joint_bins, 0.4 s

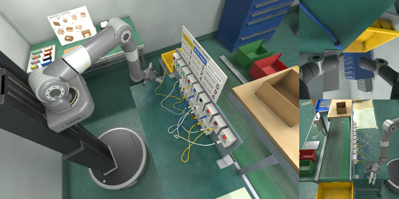R joints -15 80 8 98 24 -55 -77, 673 219 798, 73 18 -66, -14 98 12, 34, tips 0 -30 158, 30 125 157, 0 27 160, -30 125 157. Torso joints 953. Base. Camera 286 -576 1781, 17 53 -83, 87 -48 -13

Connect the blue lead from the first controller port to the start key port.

138 137 124 117 98 134 132 39 128 134 128 128 128 128 128 123 128 128 128 128 128 128 128 128
